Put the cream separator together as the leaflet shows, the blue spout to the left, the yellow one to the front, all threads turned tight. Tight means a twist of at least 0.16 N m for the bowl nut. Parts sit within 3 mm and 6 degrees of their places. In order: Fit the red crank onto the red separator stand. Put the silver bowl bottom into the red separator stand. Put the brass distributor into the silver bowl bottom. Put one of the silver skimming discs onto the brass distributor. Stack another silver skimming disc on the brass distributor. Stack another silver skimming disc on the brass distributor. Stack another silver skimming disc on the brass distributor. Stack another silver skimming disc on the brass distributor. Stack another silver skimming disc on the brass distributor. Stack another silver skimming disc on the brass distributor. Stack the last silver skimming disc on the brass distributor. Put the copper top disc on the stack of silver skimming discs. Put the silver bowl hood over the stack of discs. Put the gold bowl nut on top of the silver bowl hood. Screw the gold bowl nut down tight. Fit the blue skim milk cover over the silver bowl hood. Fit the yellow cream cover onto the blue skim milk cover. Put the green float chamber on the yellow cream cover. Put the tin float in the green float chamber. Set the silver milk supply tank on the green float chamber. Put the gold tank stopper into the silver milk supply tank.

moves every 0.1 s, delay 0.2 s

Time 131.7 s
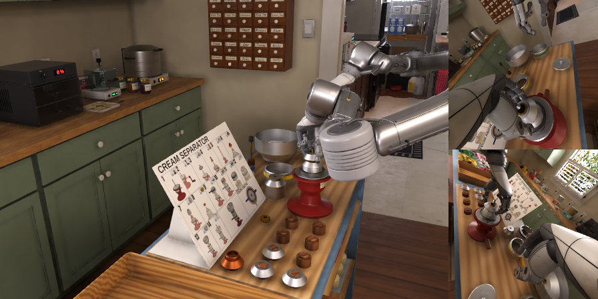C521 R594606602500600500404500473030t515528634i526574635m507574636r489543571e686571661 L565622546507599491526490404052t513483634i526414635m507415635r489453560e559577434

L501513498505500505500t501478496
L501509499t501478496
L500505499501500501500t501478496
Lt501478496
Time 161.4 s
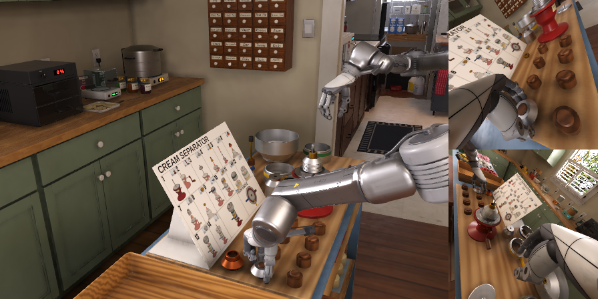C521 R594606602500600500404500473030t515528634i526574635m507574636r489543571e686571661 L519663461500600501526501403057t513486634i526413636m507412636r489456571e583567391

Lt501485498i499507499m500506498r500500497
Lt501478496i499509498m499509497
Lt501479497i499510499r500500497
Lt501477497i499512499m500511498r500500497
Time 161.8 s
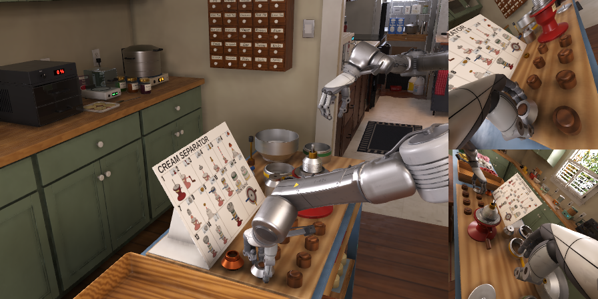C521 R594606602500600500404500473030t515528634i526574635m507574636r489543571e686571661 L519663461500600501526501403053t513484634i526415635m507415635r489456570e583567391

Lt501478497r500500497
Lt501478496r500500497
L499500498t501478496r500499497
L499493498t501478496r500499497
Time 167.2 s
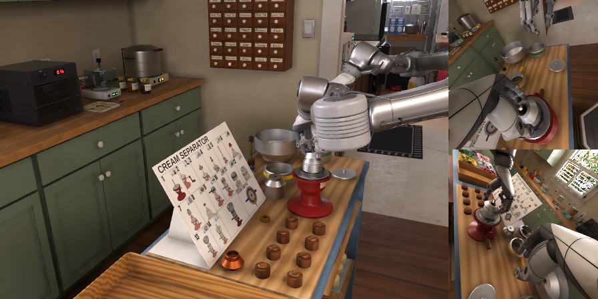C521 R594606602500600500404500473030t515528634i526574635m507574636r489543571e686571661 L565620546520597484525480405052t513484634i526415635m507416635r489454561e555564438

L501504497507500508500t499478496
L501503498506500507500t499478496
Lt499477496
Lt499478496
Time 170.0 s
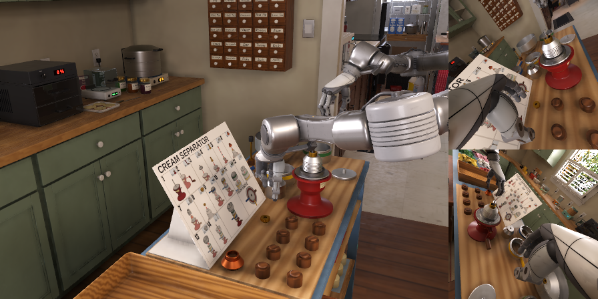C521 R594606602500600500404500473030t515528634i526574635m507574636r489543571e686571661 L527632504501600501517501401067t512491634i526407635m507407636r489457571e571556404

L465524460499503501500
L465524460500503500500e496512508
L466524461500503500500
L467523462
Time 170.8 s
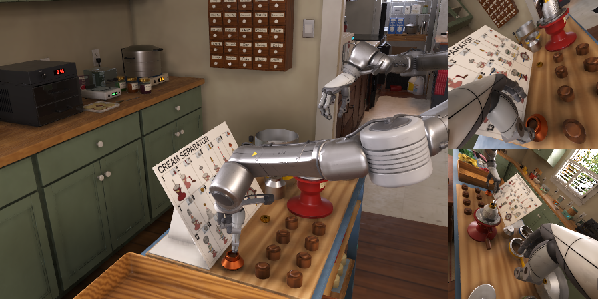C521 R594606602500600500404500473030t515528634i526574635m507574636r489543571e686571661 L501650473501600501510501400067t512491634i526407635m507407636r489457571e570567406

hold
L500501499
hold
hold
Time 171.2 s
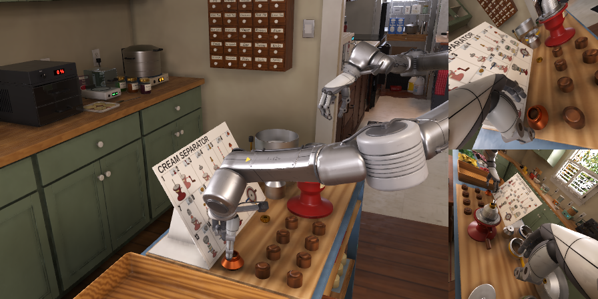C521 R594606602500600500404500473030t515528634i526574635m507574636r489543571e686571661 L499652470500600500509500400067t512491634i526407635m507407636r489457571e570570408

hold
L499501498
hold
hold
hold
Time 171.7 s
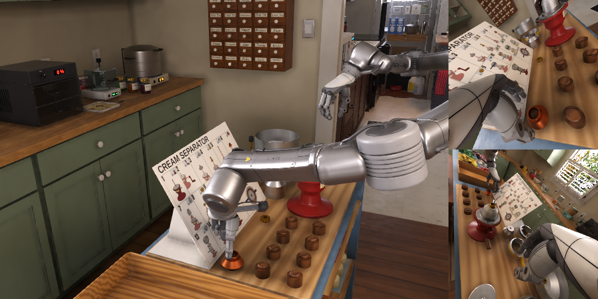C521 R594606602500600500404500473030t515528634i526574635m507574636r489543571e686571661 L498652470500600500509500400067t512491634i526407635m507407636r489457571e570570408

Lt501496500i500504500m500504499
Lt501493500i500508500m500507499
Lt501495500i500506500m500510500
Lt501495500i500505500m500505500
Lt501496500i500505500m500504500
Lm500502500
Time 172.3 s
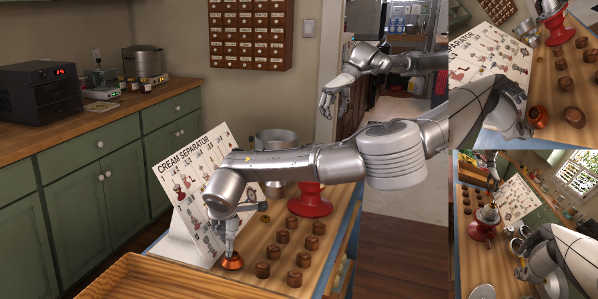C521 R594606602500600500404500473030t515528634i526574635m507574636r489543571e686571661 L498652470500600500509500400054t513485634i526414635m507415635r489457571e569570408

Lt500501500i499500500m500500501
Lt500493500i499503500m500504500r500500499
Lt500499500i500501500m500501500r500500501
Lt500496500i500502500m500503499r500499500
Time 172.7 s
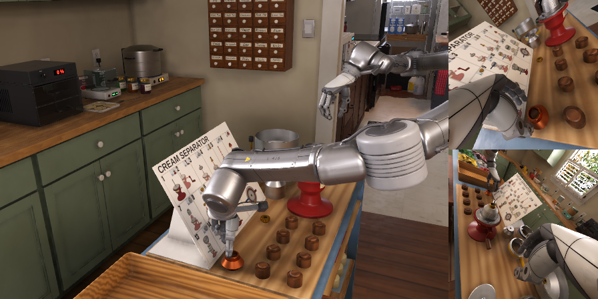C521 R594606602500600500404500473030t515528634i526574635m507574636r489543571e686571661 L498652470500600500509500400049t513483634i526417635m507417636r489457571e569570408

Lt500501500i500499500m500499500r500500501
Li500499500
L502505499
L505510499
L506513498
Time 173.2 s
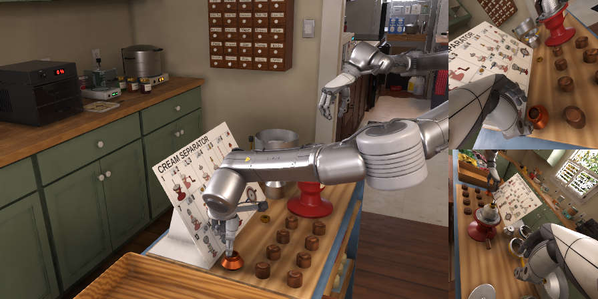C521 R594606602500600500404500473030t515528634i526574635m507574636r489543571e686571661 L498652470500600500509500400045t514480634i525419635m507419635r489457572e569570408

L504512498
L501510498
L500509499
L500507499
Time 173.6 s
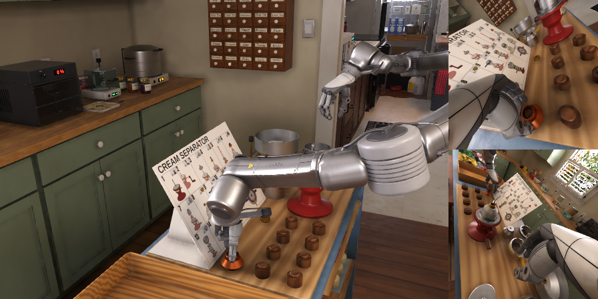C521 R594606602500600500404500473030t515528634i526574635m507574636r489543571e686571661 L500656470500600500509500400045t514480634i525418635m507418635r489457572e570572408

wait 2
L500501498
hold
L500501498t500497500i500503500m500503500
L500500498t501494500i500507500m500507500
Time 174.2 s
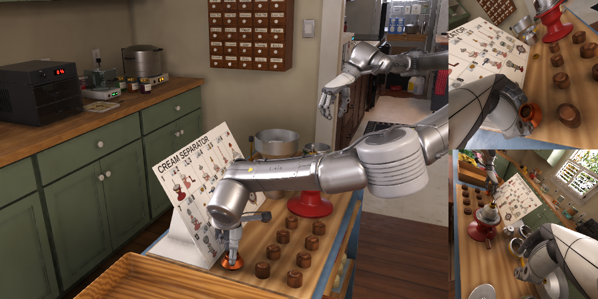C521 R594606602500600500404500473030t515528634i526574635m507574636r489543571e686571661 L500658470500600500509500400045t514480634i525418635m507418635r489457572e570573409

Lt501491500i500510500m500510500
Lt500496500i500504500m500504500e498494502
Lt500493499i500503499m500503499r500500499
Lt501484496i499506498m500507497r500500497
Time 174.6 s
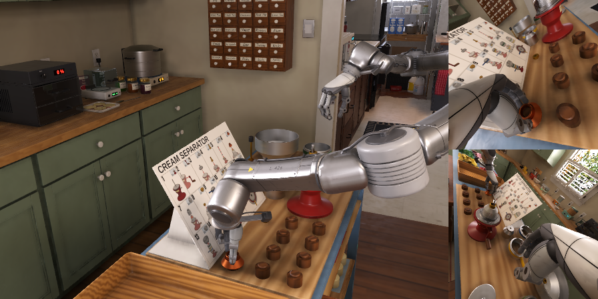C521 R594606602500600500404500473030t515528634i526574635m507574636r489543571e686571661 L500658470500600500509500400031t515474634i526426635m507426635r489457572e570573408

Lt502474492i498512497m499512495
Lt502475492m499513495r500500497
Lt502475492i499514496m499514495r500500497
Lt502476492r500500497
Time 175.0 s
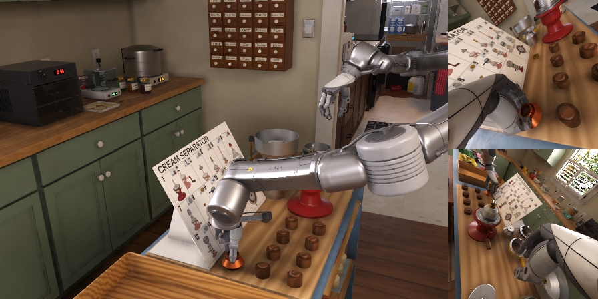C521 R594606602500600500404500473030t515528634i526574635m507574636r489543571e686571661 L500658470500600500509500400027t515470633i525427635m506427635r489457569e570572408

Lt502475492m500512496r500500497
Lt502475491r500500497
L500497498t502475491r500499497
L500488498t501475491r500499497
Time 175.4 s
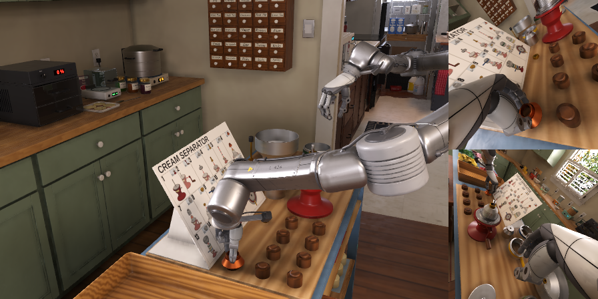C521 R594606602500600500404500473030t515528634i526574635m507574636r489543571e686571661 L500658470500600500509500400026t515470633i526427635m506428634r489457565e570572408

L501478500t501475492
L504472504t501475492r500499498
L511470514499500499500t501475492
L521471526t501475492r500499499e499475496
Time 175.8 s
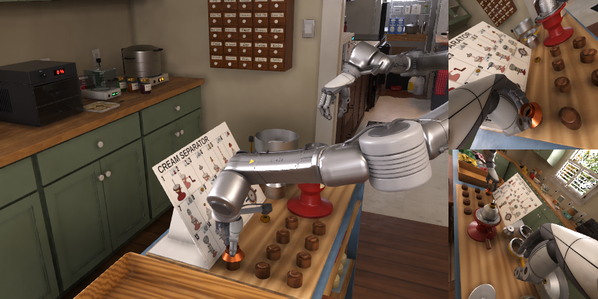C521 R594606602500600500404500473030t515528634i526574635m507574636r489543571e686571661 L501652470500600500509500400026t515470633i526427635m506428634r489456562e570570407

L527473534499500498500t501475492r500498499e497477500
L529475536498500498500t501475492e494479505
L529475537498500498500t501475491
L529474537499500498500t501475491
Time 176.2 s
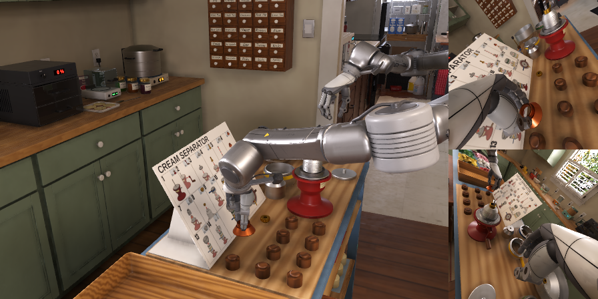C521 R594606602500600500404500473030t515528634i526574635m507574636r489543571e686571661 L509639482502600498509498400026t515470633i526427635m506428634r489454560e571560404

L530474537499500498500t501475492
L530474537498500498500t501475492
L530474537498500498500t501475492
L529475537499500498500t501475492e486490523
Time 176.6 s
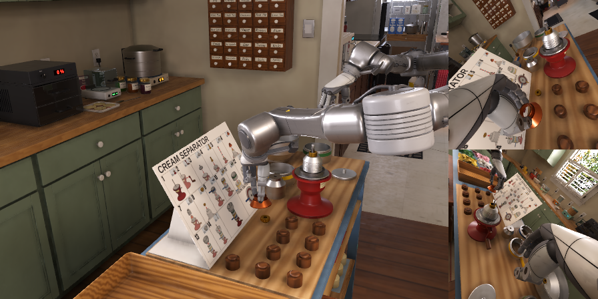C521 R594606602500600500404500473030t515528634i526574635m507574636r489543571e686571661 L521628499504600494510494401026t515470633i526427635m506428634r489453560e569554406

L529475537499500498500t501475492
L529474537499501498500t501475491m500511496
L530474537498501498500t501475491
L530474537498500498500t501475491i497514496
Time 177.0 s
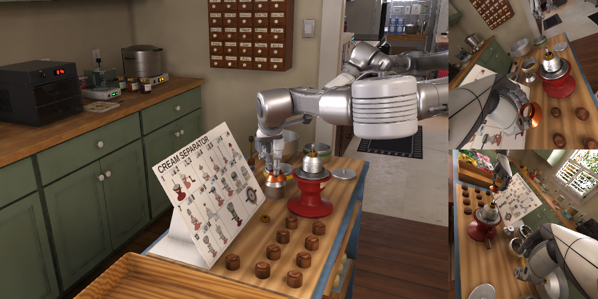C521 R594606602500600500404500473030t515528634i526574635m507574636r489543571e686571661 L533617515506599492509491401026t515470633i526427635m506428634r489453560e565550411

L530476537499500497500t501475492
L530478538499500497500t500475492
L531481539498500498500t500475492e484494548
L532485540498500498500t500475492e485495552
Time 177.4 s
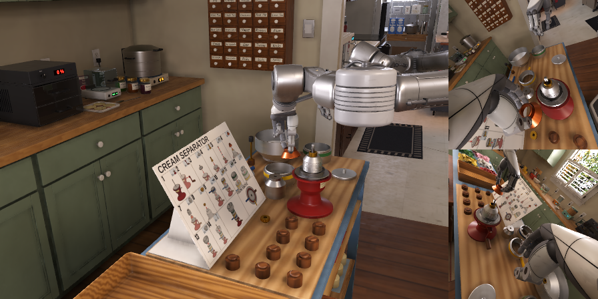C521 R594606602500600500404500473030t515528634i526574635m507574636r489543571e686571661 L545607531510599489509488401026t515470633i525427635m507428635r489453560e560547422

L529490536t500475491e488498549
L524496528499500499500t500475491e491501542
L516499518t500475491e494499533
Lt500475492e496500522
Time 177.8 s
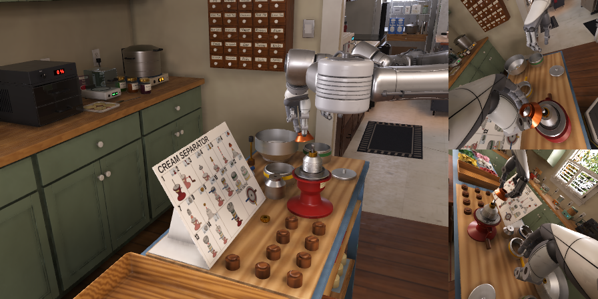C521 R594606602500600500404500473030t515528634i526574635m507574636r489543571e686571661 L557601548512598486509485402026t515470633i525427635m507428635r489453560e555545437

Lt500475492
Lt500475492
L501502498t500475492
Lt500475492
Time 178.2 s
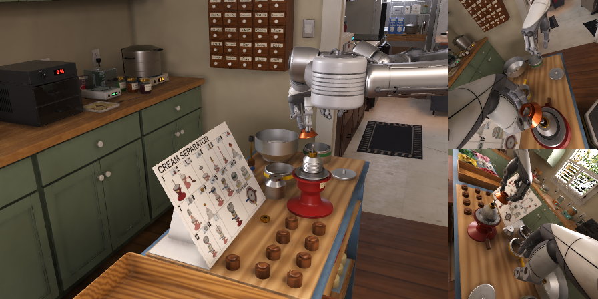C521 R594606602500600500404500473030t515528634i526574635m507574636r489543571e686570660 L560601551512598485509484402026t515470633i525427635m507428634r489453560e553545442

Lt500475492
L501499499t499475492
Lt499475492m500510497
Lt499475492
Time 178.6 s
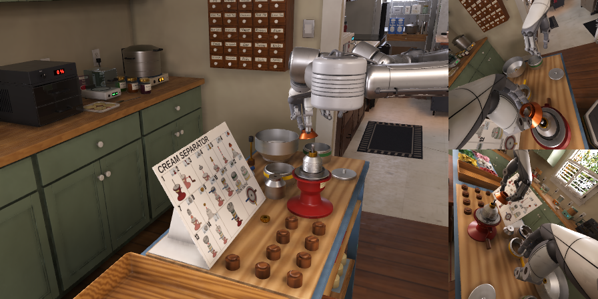C521 R594606602500600500404500473030t515528634i526574635m507574636r489543571e686570660 L560601552512598486509485402026t515470633i525427635m507429634r489453560e553545442

Lt499475492
Lt499475491
L501501497t499475491i499514496
L506507491499500500500t499475491
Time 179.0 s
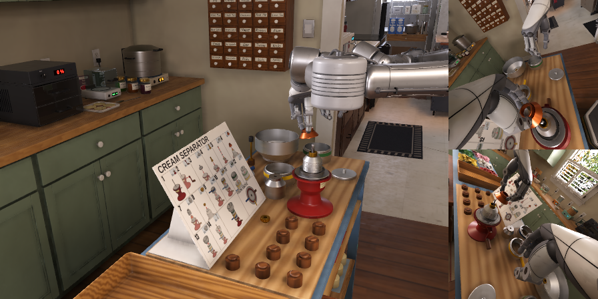C521 R594606602500600500404500473030t515528634i526574635m507574636r489543571e686570660 L560601552512598486509485402026t515470634i525427635m507429635r489453560e553545442

L510515485497501500500t499475492
L509524486t499475492
L505529491498500499500t499475492
L501526496t499475492
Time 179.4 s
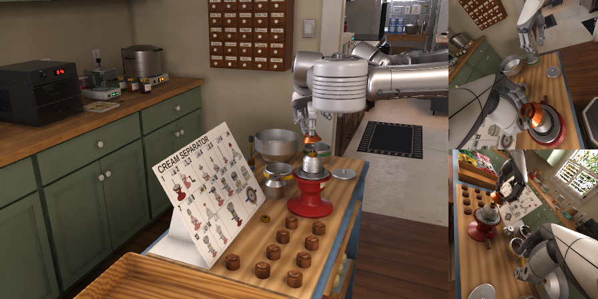C521 R594606602500600500404500473030t515528634i526574635m507574636r489543571e686570660 L563605548512598483508482402026t515470633i526427635m507428635r489453560e554546441

L500518498499500499500t499475491
L501511499t499475491
R501500498 L501506498t499475491
L501503497t499475492
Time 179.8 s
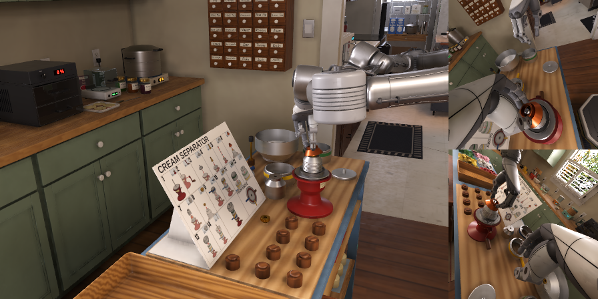C521 R594606602500600500404500473030t515528634i526574635m507574636r489543571e686570660 L563614547514597481508480402026t515470633i526427635m507428635r489453560e554552441

L502502496t499476492
L502501496t499476492
L502501496t499475492
L502502496502500502500t499475492
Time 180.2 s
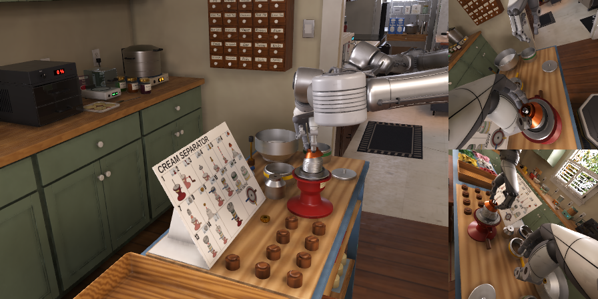C521 R594605602500600500404500473030t515528634i526574635m507574636r489543571e686570660 L564615547513597481508480402026t515470633i526427635m507428635r489453560e554553440

L503503496505500504500t499476492
L503503495507500506500t499475492
L503503495508500506500t499475491
L502502496506500504500t498475492
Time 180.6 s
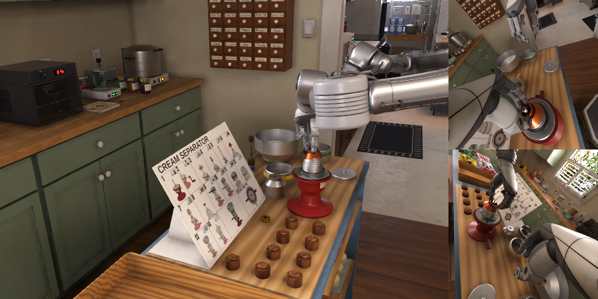C521 R594606602500600500404500473030t515528634i526574635m507574636r489543571e686570660 L564616546509599486508485401026t515470634i526427635m507428635r489453560e555554438

Lt498476492
Lt498476492
Lt498476492
L501501498t498476492
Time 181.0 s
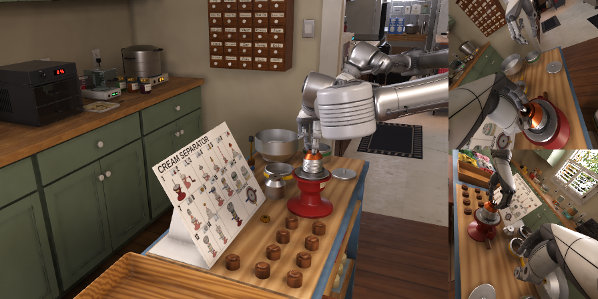C521 R594605602500600500404500473030t515528634i526574635m507574636r489543571e686570660 L564616546504600492509492401026t515470634i526427635m507428635r489453560e556557434

L502502498503499502500t498476492
L502504497506499505500t498476492
L502504497506500505500t498475492
L501503497504500503500t498475492
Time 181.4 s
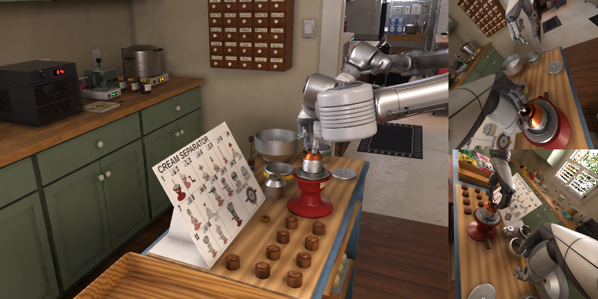C521 R594606602500600500404500473030t515528634i526574635m507574636r489543571e686570660 L564617546502600495510495401026t515470634i526427635m507428635r489453560e556558433

Lt498476492
Lt498475491
Lt498475491
Lt498475492
